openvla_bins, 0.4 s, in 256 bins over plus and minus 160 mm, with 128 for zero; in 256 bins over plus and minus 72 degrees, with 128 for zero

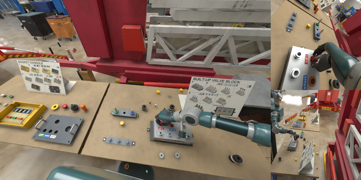R 177 224 611, -1 66 75, -87 -38 32, 23, tips 15 28 124, 24 66 125, 6 65 124, -10 43 56, -22 42 51. Base. Camera 699, 0 -66 -76

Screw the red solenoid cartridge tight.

128 128 128 128 97 91 76 127 117 130 129 135 129 128 133 129 128 127 128 128 128 128 128 128 128
